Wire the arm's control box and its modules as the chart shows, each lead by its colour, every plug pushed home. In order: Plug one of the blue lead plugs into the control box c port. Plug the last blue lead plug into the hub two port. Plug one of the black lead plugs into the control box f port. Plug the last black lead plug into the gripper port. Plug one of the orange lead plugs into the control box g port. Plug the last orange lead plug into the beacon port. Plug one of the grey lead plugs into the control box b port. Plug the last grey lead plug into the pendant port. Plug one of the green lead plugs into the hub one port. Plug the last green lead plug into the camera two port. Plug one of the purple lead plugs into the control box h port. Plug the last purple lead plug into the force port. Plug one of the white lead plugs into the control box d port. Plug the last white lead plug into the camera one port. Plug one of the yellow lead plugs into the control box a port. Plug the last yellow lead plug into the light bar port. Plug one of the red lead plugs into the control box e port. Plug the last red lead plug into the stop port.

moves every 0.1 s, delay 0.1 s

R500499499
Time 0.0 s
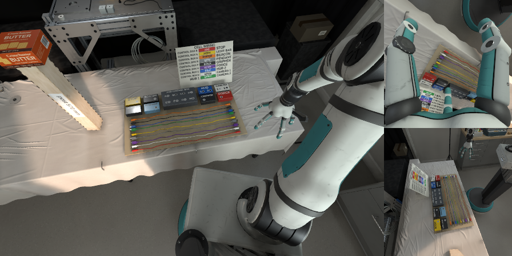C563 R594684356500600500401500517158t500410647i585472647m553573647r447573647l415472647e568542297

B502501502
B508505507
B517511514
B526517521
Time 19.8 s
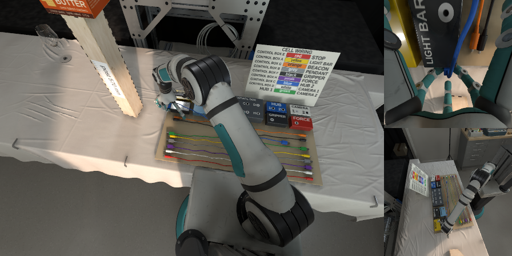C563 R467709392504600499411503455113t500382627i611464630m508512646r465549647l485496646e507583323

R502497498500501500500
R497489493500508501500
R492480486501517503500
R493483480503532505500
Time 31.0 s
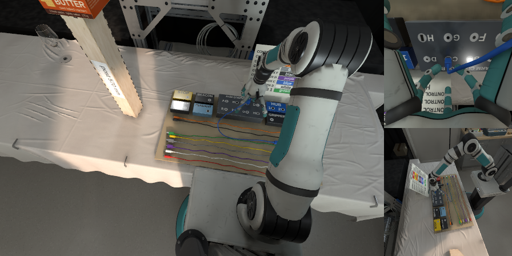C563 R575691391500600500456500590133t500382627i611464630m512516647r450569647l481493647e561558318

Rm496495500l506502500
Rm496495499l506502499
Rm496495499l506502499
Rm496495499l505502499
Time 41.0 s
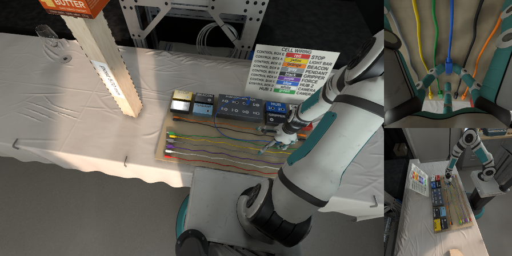C563 R608712339507600500585494552118t500382627i610464630m510510644r460555649l490495642e583555307

Rr503496499l507506494
Rm492493495r503496499
hold
hold
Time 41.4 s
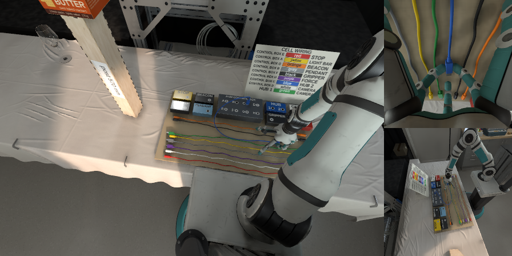C563 R608712339507600500585494552114t500382627i610464630m510511644r464550647l490496641e583555307

R500486500
R504473501500501500500
R520469504500501501500
R538472509500502502500
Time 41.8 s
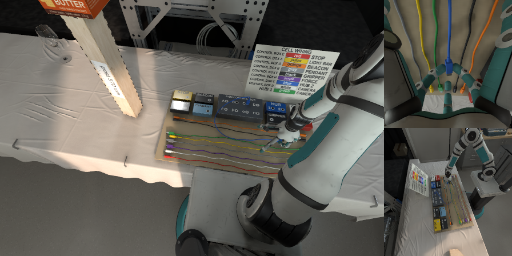C562 R612703340506600500586495551113t500382627i610464630m510511644r464549647l490496641e582550302

R552479513500502503500
R557487515500502503500
R558491514500502503500
R558491515500503503500
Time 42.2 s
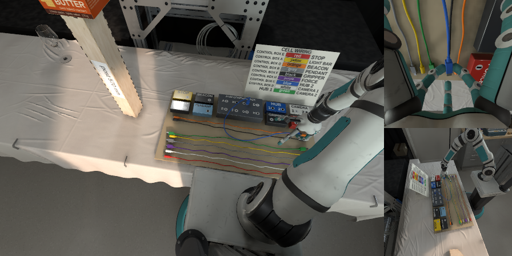C563 R634697346502600500587499549113t500382627i610464630m510511644r464549647l490496641e590554300

R558491515501503503500
R555494517501502503500
R546504521500502502500
R533515525500502501500
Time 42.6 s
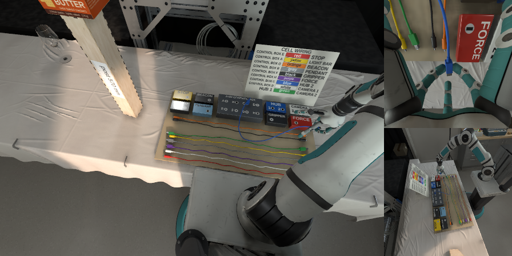C562 R655695352497600500589503546113t500382627i610464630m510511644r464549647l490496641e599562301

R517518522
R505513515
R499506507
hold
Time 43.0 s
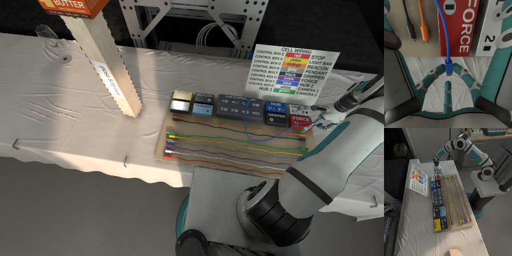C563 R662702360496600500589504545113t500382627i610464630m510511644r464549647l490496641e605575306

hold
hold
R499502500
R499505500
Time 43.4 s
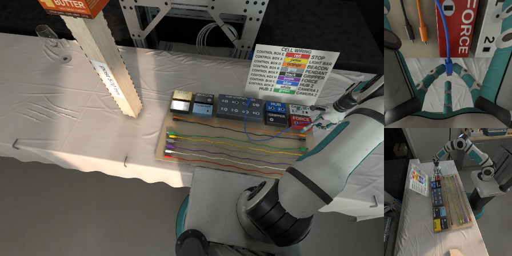C563 R662702361496600500589503545113t500382627i610464630m510511644r464549647l490496641e605575306

R500507499
R500506499
R500507499
R499508499
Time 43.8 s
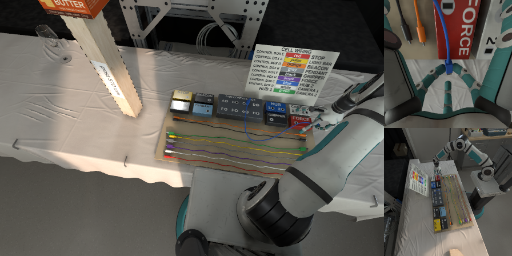C562 R662705361496600500589503545113t500382627i610464630m510510644r464549647l490497641e606578307

R497508499
R496506500
R494505500
R494503500
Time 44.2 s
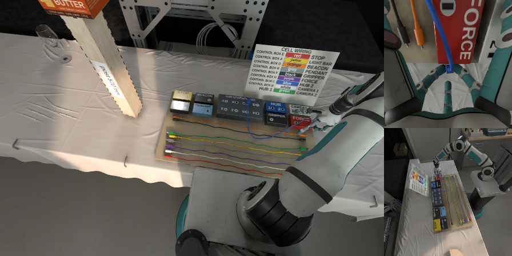C563 R661708361496600500589503545113t500382627i610464630m510511645r464549647l490497641e606579308

R495501500
R498499498501498499500r501499500
R501493491500490497500i503500498
R502488483500480494500
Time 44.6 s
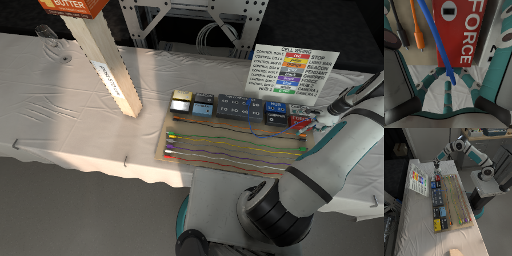C563 R660708360498600501587502550113t500382627i611464629m510511645r465549647l489497641e606577307

R498489479501467490500
R494495478502457487500i499500500
R492499481503458488500i498500501
R493500484504465491500
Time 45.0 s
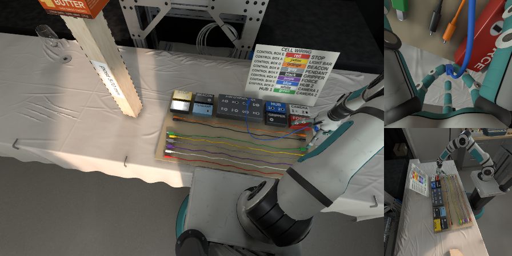C563 R660705352512599507547488587113t500382627i611464630m508513645r465549647l489497641e602567302

R493501485504469493500
R495501489504471494500m493492494
R495500494503473496500
R494500497502474498500m491494495
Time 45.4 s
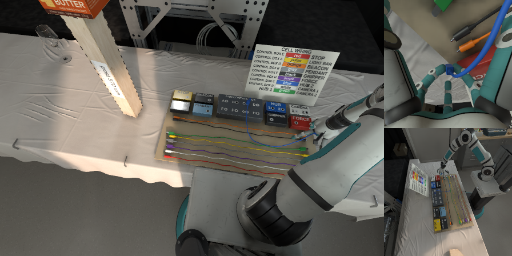C562 R657706348515597519505481598113t500382627i610464630m510511645r465549647l490496641e602562298

R494500498502474499500l508504495
R492500500501471500500
R491500503501467500500
R493500505501475500500
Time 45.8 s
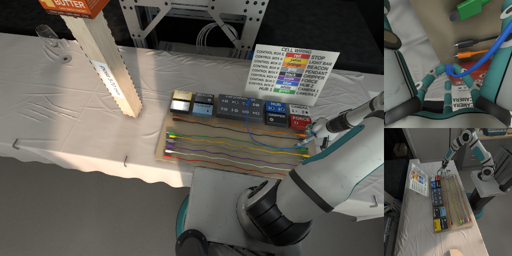C562 R654706348508597524470479593113t500382627i610464630m509512645r465549647l490496641e603562297

R497500506500489500500
R499497506496497501500
R500494506492499501500
R500492506489500502500
